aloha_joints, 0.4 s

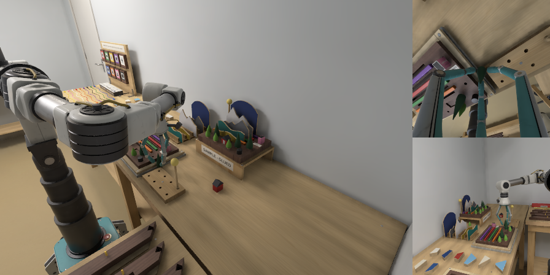R joints 76 83 -83 122 -90 83 15, 349 -308 46, -4 10 -99, -92 -39 0, 33, tips 0 -23 199, 20 12 199, -20 12 199. Torso joints 379. Base. Camera 31 -996 554, 56 67 -48, 76 -65 -2
[1.333, 1.444, -1.451, 2.124, -1.577, 1.444, 0.269, 0.19, 0.000, -0.023, 0.199, 0.020, 0.012, 0.199, -0.020, 0.012, 0.199, 0.379, 0.000, 0.000, 0.000]

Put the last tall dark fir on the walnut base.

[1.314, 1.439, -1.462, 2.118, -1.595, 1.419, 0.268, 0.19, 0.000, -0.023, 0.199, 0.019, 0.011, 0.199, -0.020, 0.011, 0.199, 0.379, 0.000, 0.000, 0.000]
